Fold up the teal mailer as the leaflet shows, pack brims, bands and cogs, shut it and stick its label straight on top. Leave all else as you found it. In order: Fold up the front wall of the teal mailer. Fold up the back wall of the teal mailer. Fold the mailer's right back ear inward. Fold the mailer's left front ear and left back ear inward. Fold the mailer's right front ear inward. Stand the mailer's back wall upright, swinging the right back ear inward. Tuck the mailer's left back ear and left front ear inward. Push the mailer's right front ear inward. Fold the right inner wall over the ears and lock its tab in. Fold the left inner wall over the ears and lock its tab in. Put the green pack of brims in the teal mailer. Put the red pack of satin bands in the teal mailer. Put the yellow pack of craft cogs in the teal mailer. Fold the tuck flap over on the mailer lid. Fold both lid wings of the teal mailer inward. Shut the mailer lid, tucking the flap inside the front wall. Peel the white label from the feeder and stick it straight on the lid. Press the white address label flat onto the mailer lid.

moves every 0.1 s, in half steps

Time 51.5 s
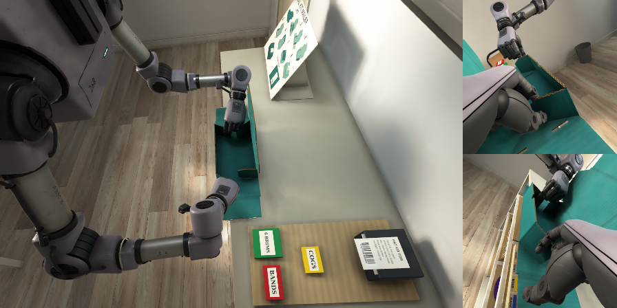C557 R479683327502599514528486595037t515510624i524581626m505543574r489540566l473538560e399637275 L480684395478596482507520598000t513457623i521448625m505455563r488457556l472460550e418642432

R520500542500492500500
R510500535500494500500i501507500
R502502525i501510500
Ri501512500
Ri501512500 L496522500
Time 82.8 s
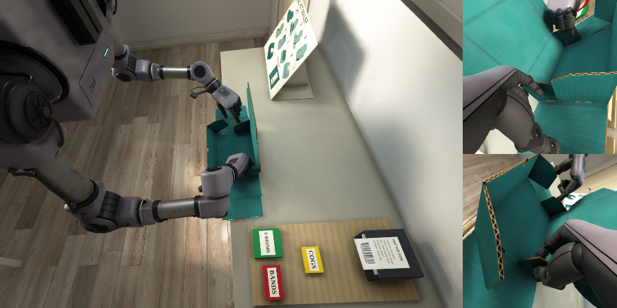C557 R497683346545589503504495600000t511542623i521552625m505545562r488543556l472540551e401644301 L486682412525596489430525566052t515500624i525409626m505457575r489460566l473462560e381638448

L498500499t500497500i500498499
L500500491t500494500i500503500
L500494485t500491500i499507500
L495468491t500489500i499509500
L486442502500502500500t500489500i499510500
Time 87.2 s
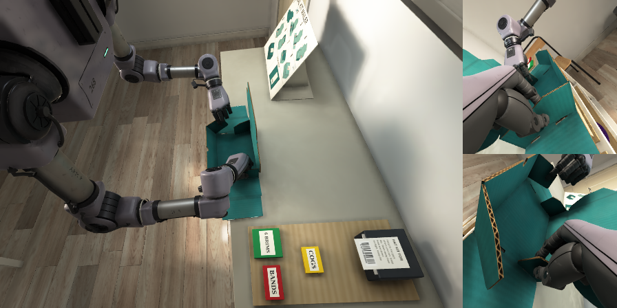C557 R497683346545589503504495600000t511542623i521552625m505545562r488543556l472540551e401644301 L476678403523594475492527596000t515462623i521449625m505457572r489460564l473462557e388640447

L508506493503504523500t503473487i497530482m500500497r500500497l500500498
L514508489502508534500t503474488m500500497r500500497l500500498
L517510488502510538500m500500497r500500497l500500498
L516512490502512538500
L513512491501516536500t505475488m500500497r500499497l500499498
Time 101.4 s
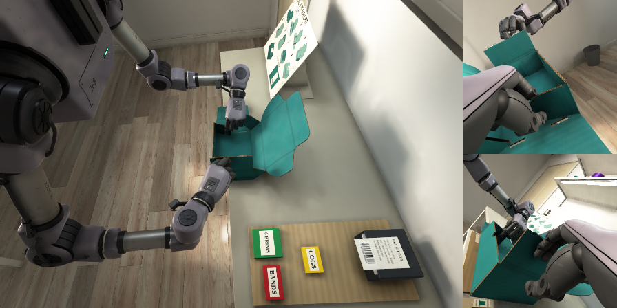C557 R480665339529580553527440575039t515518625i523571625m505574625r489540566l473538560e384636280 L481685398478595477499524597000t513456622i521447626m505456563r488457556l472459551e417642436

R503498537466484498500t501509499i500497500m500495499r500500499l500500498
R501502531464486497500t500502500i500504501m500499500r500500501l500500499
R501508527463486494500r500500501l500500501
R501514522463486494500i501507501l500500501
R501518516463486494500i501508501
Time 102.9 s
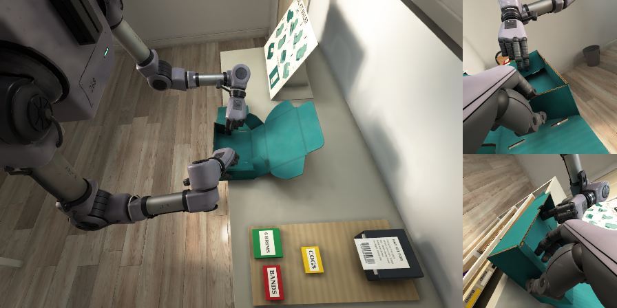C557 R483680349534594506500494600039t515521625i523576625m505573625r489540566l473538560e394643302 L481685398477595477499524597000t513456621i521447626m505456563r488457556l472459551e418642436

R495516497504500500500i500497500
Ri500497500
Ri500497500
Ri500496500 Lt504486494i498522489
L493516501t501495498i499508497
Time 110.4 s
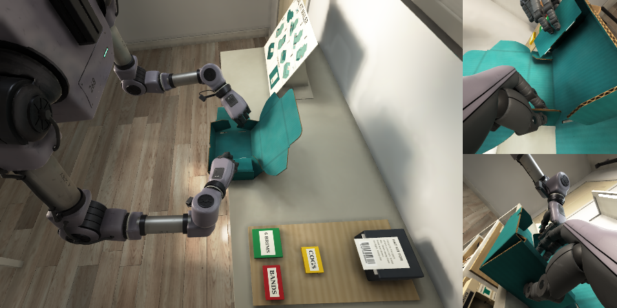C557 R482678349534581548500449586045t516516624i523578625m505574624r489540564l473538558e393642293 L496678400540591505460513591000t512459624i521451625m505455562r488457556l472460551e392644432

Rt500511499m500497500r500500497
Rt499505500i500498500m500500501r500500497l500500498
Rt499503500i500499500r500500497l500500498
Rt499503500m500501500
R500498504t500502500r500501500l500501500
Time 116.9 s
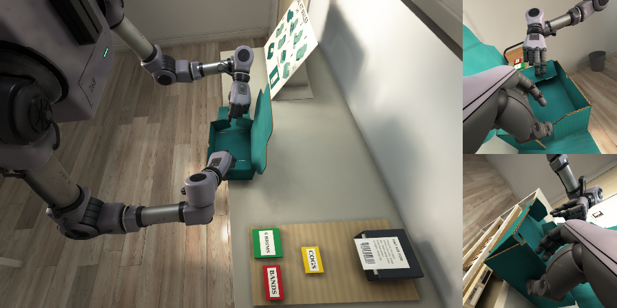C557 R481679349535591522501476597042t515520624i523580625m505575625r489541562l473538557e391642296 L484670403468592477491522597015t515474624i522433626m505456574r489460566l473462559e424639440

L497534503495512511500
L496532500
L498516499
hold
L500500500500500500500
L500500500
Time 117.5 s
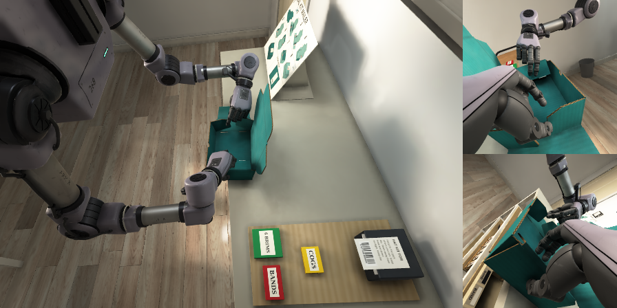C557 R481679349535591522501476597042t515520624i523580625m505575625r489541562l473538557e391642296 L483675403462590477496524597015t515474624i522433626m505456574r489460566l473462559e426639439

L502508501500502500500
L504518500
L504524500500502500500
L502522501
L500516500
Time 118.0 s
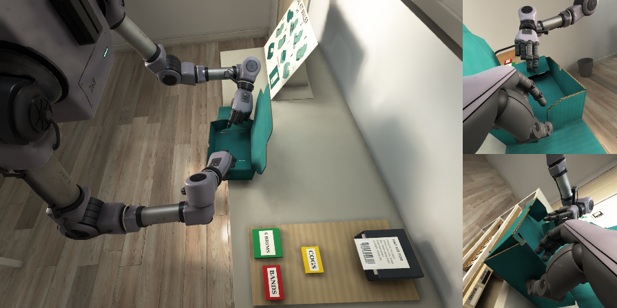C557 R481679349535591522501476597042t515520624i523580625m505575625r489541562l473538557e391642296 L484679403462590477497524597015t515474624i522433626m505456574r489460566l473462558e428638438

L498514499l500500501
L494516499l500500502
L489518499502500501500
L485518500l500500503
L486518498501500503500
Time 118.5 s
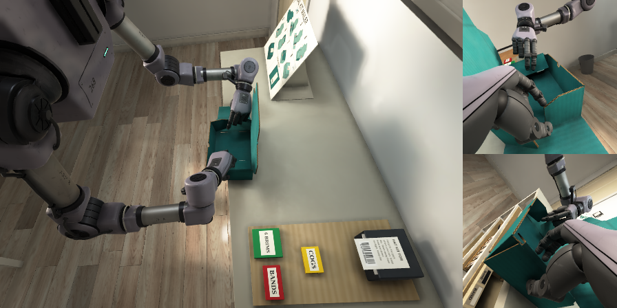C557 R481679349535591522501476597042t515520624i523580625m505575625r489541562l473538557e391642296 L483680403465591477498523597015t515474624i522433626m505456574r489460566l473462557e426639438

L486518498l500500504
L486516498498500504500
L487516499l500500505
L486518498500500504500
hold
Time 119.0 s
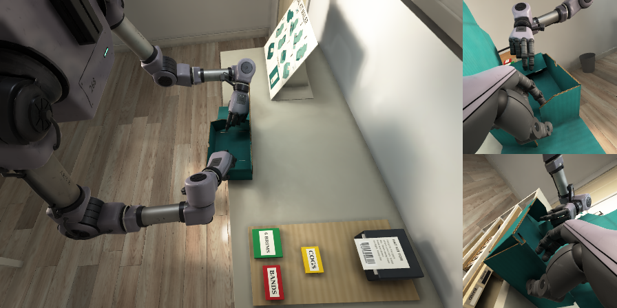C557 R481679349535591522501476597042t515520624i523580625m505575625r489541562l473538557e391642296 L482681402469592477498524597015t515474624i522433626m505456574r489460566l473462559e423640438

hold
L488518501
hold
Rt500504499 Lt500499500i500501500l500500503
Rt500502500i500499500m500499500 Lt500496500i500505500l500500501
Rt500499500i500501500m500501500 Lt500495500
Lt500495500i500505500
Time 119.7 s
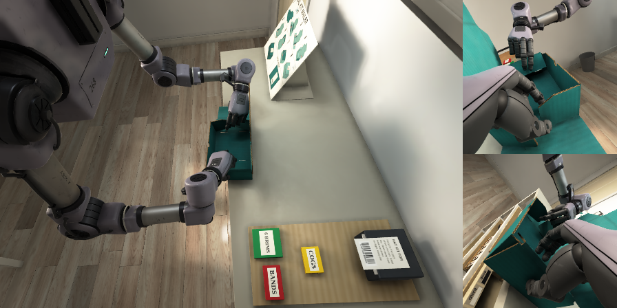C557 R481679349535591522501476597044t515519624i524581625m505576625r489541562l473538557e391642296 L482681402469592477499524597009t515471624i522437626m505456574r489460566l473462558e422640438

L488516501t500496500i499505500
Lt500496500i499505500
Rt500501500i500499500m500499500 Lt500496500i499506500
Lt500495500i499506500
Lt500495500i499506500
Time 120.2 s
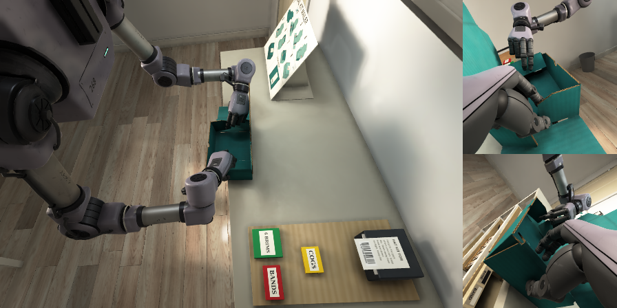C557 R481679349535591522501476597045t515519624i524581625m505576625r489541562l473538557e391642296 L482681402469592477499524597000t515465625i521445626m505456574r489460566l473462558e422640438

Lt500495500i499506500
Lt500495500
R497500501509500500500t500502500 Lt500495498i499508497l500500501
R496498498522498501500i500499500m500499500 Lt501487495i499514494m500500497r500500498l500500499
R497496497526498501500m500499500 Lt502480492i498519491r500500497l500499498
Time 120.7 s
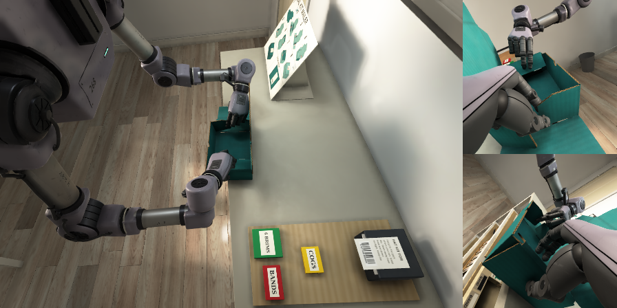C557 R481678349534589531500467594045t514518624i524581625m505576625r489541562l473538557e391642295 L482682402468592477499523597000t514465625i521451625m505456572r489460565l473461556e422640438

R499496497522500499500 Lt503478492m500500497r500500497l500499498
R497498501513500500500t501503500i500498500 L490516502498498504500t503479492i499515492m500500497r500500497l500499498
R497500501506500501500t501504500i500499500 L490518502499500497500i499518491m500500497r500500497l500499498
L490520502501500494500
Rt501505499 L492520503500500491500t503484494m500500497r500499497l500500499
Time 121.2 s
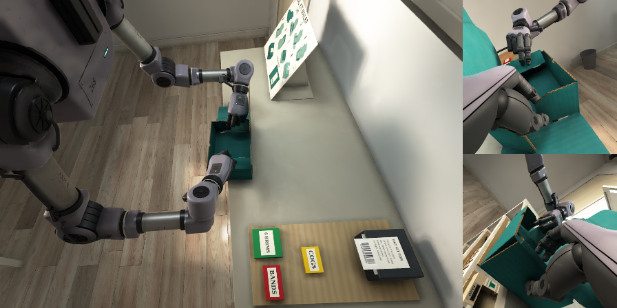C557 R481677349534586538500460591044t515518624i524580625m505575625r489541562l473538557e391642294 L482683402473594477499523597000t514461624i521449626m505456568r489460560l472459551e421640438

L492520503498500490500
L492520503500500491500
Rm500501500 L492518503499500493500m500500497r500499498
L492516503499500493500
hold
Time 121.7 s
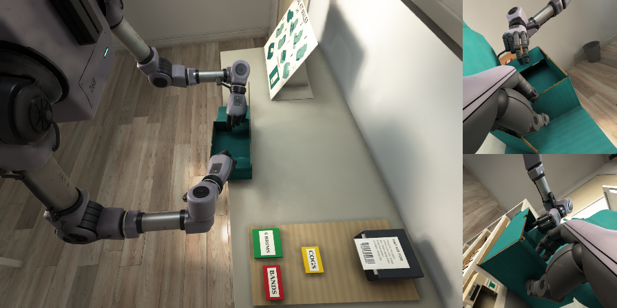C557 R481677349534586538500459591044t515520624i524580625m505576625r489541562l473538557e391642294 L483685402483596477502524597000t515461624i521449626m505456564r488458557l472459550e417641439

Rt500504500 L493512501t502484494m500499499r500499499
Rm500499500 L493512501
hold
Rt500501500r500499504l500499503
R498504504498500499500t500499500
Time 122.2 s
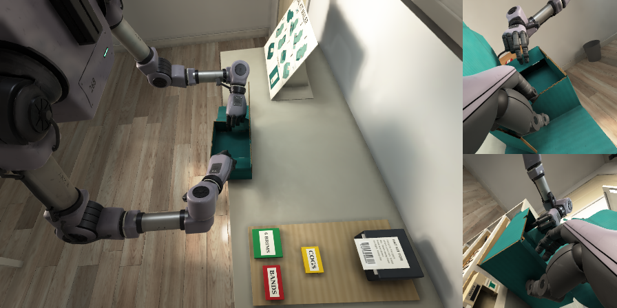C557 R481677349534586538500460591044t515519624i524580625m505576625r489540564l473538558e391642294 L483685402483596477502524597000t515461624i521449626m505455563r488457556l472459550e417641439

R497506503494500499500t501510499i500494500m500495499r500500502l500500501
R497506503487500500500t502524495i499488499m500489497r500500497l500500498
R497506503482500501500t503536488i499483497m500484495
R496508509476500500500t502527491i499488498m500489497r500500497l500500498
R497510512467500500500t501515496i499491499m500491499r500500497l500500498
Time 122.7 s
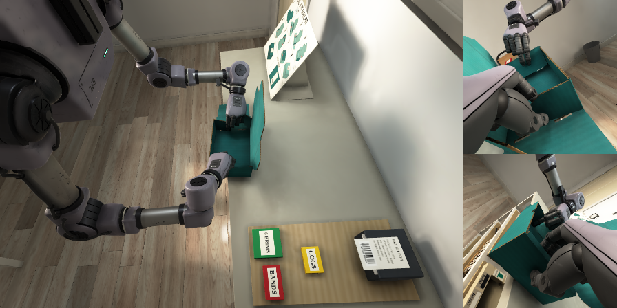C557 R480679350535591524500474597019t515534621i522569624m505567623r489540562l473538557e391642296 L482685402482596476502524597000t514460623i521449626m505455563r488457556l472460551e417641439

R499510513461500500500t501505500i500496500m500496500l500500498
R499510511461500500500t500502500i500500501m500499501r500500497l500500498
R498514508462500502500t499500500i501503501m500502501r500501497l500500498
R497516505466500502500t499499500i501503500m500502501l500501498
R497512503477500503500t500498501m500501501r500501499l500501498
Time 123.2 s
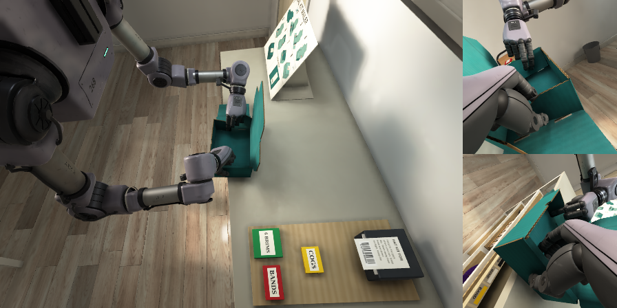C557 R480681351535594495500506600027t515529623i523572625m505569625r488541558l473538554e391643309 L482686403482595476502524597000t514460623i521449626m505455563r488457556l472460551e417641439

R496508498488500501500t500498501i500501500m500501501l500501499
R497506497t500498500i500501500r500500502l500500501 Lt503486495i498520490
Rt501498500r500500503l500500502
Rt500494500i500498500m500502499r500499506l500499505
Ri500498501m500503500r500499506l500499505 L496506500t502491497i499513494
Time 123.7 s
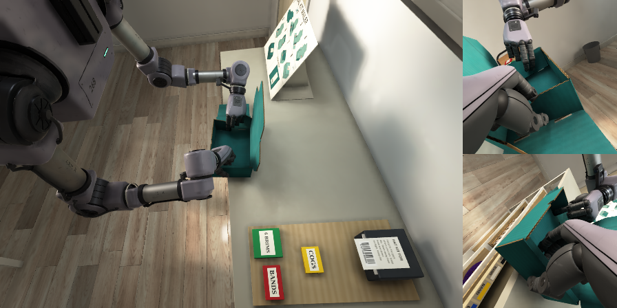C557 R480682351535593492501508600034t515524624i523574625m505571625r489541562l473538557e391643311 L482686403482595476502524597000t514460623i521449625m505455563r488457556l472460551e417641439

Rm500503500r500499505l500499504 L496500500t501498499i500503499
Rt500498500 Lt500501500i500499500
Rm500501500 L496500500
Rm500499500
Ri500498499m500499500 Lt500501500i500500499
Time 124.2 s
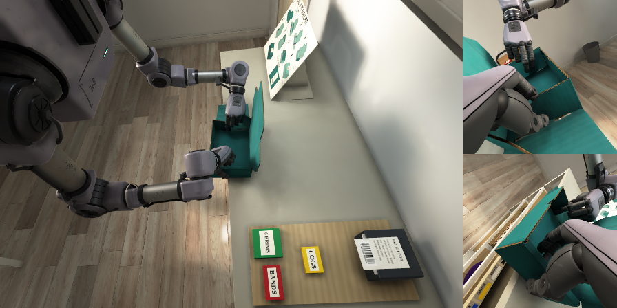C557 R480682351534594492500508600037t515521624i523573626m505573625r489540566l473537559e391643311 L482685403482595477502524597000t514462624i521447626m505455563r488457556l472460551e417641439

R500500500 Lt500504500i500497500
L500500500t501509500i501490499m500501504r500501504l500501503
L500498500499500497500t501513500i501487499m500500506r500502506l500501504
L501492503t501512501i501488500m500500506r500502507l500501504
L498480504t500506501m500500506r500501505l500501504
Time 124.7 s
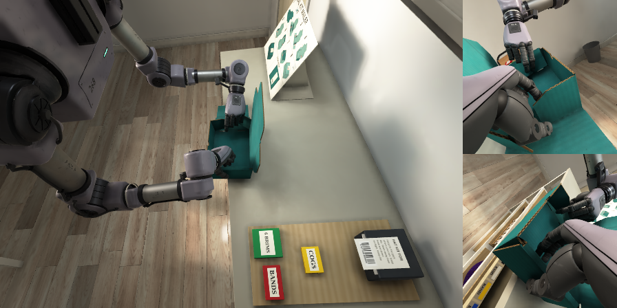C557 R480682351534594492500509600036t515521624i523572625m505573625r489540566l473537559e391643311 L482684403483596476502525597017t515476624i522433625m505455569r489459563l473461555e416641440

Ri500501500 L499466506502496496500t500501501m500501505r500501504l500501504
L500456509504490486500m500501504l500501503
L502452510507482479500l500501502
L507458510509478476500
L510468511510476474500
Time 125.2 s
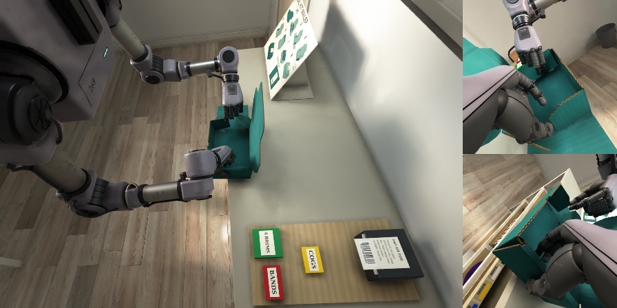C557 R480682351534594492500508600037t515521624i523573625m505573625r489540566l473537559e391643311 L483673405500598481492519598017t515476625i522432625m505457574r489460566l473463559e409641445

L514480513509476471500
L516488514509474471500
L516492514511474472500
Ri500499501 L516490514511474472500
L516490514511476472500
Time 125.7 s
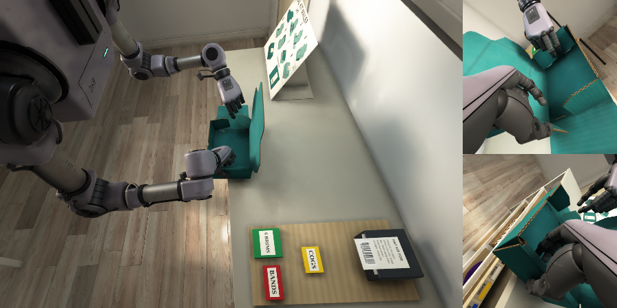C557 R480682351534594492500508600037t515521624i523573626m505573625r489540566l473537559e391643311 L488670410528596493474514596017t515476625i522432625m505457574r489460566l473463559e397640450

L517502512509480476500
L519528507504488486500
L520550500
L521552497
Ri500499499 L516540499501500498500
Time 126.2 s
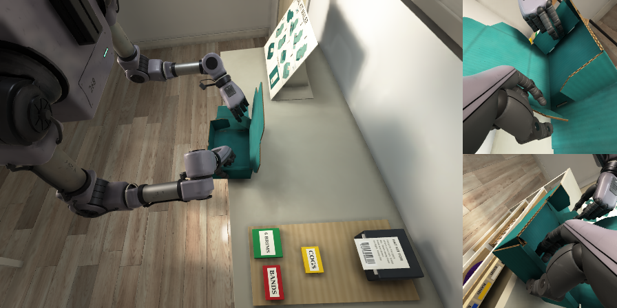C557 R480682351534594492500509600037t515521624i523573626m505573625r489540566l473537559e391643311 L494678411536593498469514594017t515476625i522432625m505457574r489460566l473463559e394640447

L507522499
hold
hold
hold
L491500485502506501500t500495499i500502500
Rt501500501 L485500471504516502500t500493499i500504500
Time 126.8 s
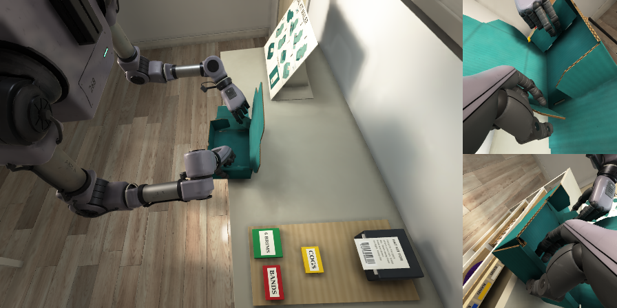C557 R480682351534594492500508600038t515520624i523573625m505573625r489540566l473537559e391643311 L494680410537593499470513594016t515475625i522432625m505457574r489460566l473463559e394641445

L484500464504524500500
L491500467505530498500t500496500i500504500
Rt500501500 L497500468506532496500t500497500i500504500
L502500466509534495500t500497500i500504500
Rt500501499 L504500467509534495500t500496500i500504500
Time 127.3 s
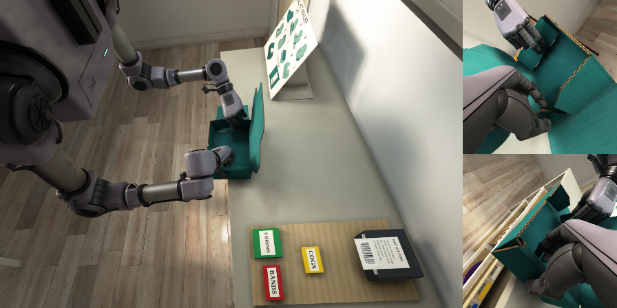C557 R480682351534594492500509600038t515520625i523573625m505573625r489540566l473537559e391643311 L492680401538592495495508600006t515468624i522438625m505457574r489460566l473463559e398643437

L510500469507534494500t500501500i500504500
L516502470505534494500i500505500
Rt500502499 L520502470506532492500i500505500
L523504473505534494500i500505500
Ri500500501 L525504479505532494500i500505500
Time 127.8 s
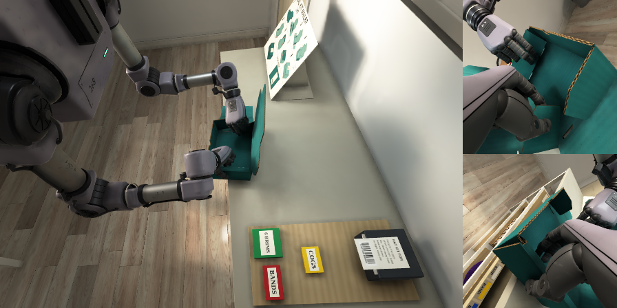C557 R480682351534594492500509600038t516519624i523573625m505573625r489540566l473537559e391643311 L495680394541591489522502598004t515470625i521445626m505457574r489460566l473463559e408644429

Rt499503500 L519502487502520496500t500497499i500502499
Lt499489497i499508496m500500499r500500499l500500499
Ri500499500 Lt501480494i499514493m500500497r500500497l500500497
Lt501476493i498517492
Rt499505500i500499499 Lt502477493m500500497r500500497l500500497
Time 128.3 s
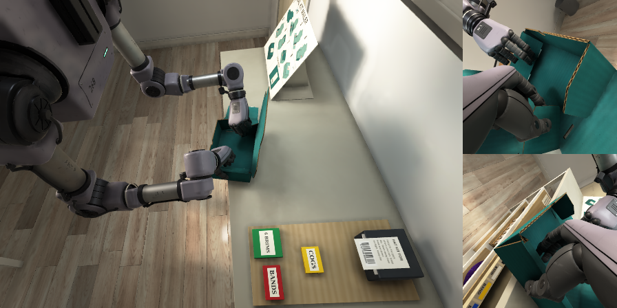C557 R480682351534594492501509600040t516518624i523573626m505573625r489540566l473537559e391643311 L498681392541590486533500594002t515469624i521448624m505457572r489460563l473463557e413644428

Lm500500497r500500497l500500498
Rt498507500 Lm500500497l500500498
L499502497500502500500t502477491i499517491m500500497r500500497l500500498
Rt498508499 Lt503467485i498526484m500500497l500499498
Lt504465484i498528483m500500497r500499497l500499498
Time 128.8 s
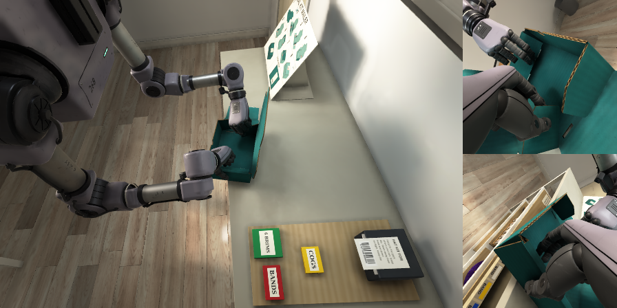C557 R480682350534594492501509600040t515518625i523573625m505573625r489540566l473537559e391643311 L499681392542590486534499594000t515468624i521449624m505456567r489460559l473462554e413644428

R504500500t499509499 L496500498499498502500i498528483m500500497l500499498
R507500499t499510498 L492500498499494502500
R511500496500498500500 L490502498500490500500t504465483m500499498r500499499l500499499
R513502495500496500500t499511498i500498500 L489500499500488500500
R518500495 L487500499499486502500
